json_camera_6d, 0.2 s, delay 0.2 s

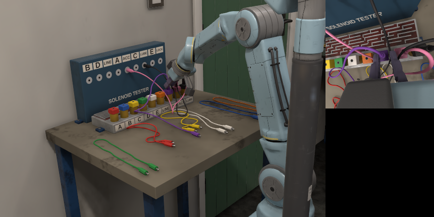R 20 -87 1410, -45 54 71, 71 -27 65, 21. Camera 504, -5 -94 -34
{"arm": {"position": [0.020, -0.087, 1.410], "rotation": [-0.540, -0.801, 0.259, 0.710, -0.268, 0.652], "gripper": 0.021}}

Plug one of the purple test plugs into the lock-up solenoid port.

{"arm": {"position": [0.023, -0.090, 1.406], "rotation": [-0.538, -0.801, 0.261, 0.712, -0.267, 0.650], "gripper": 0.021}}
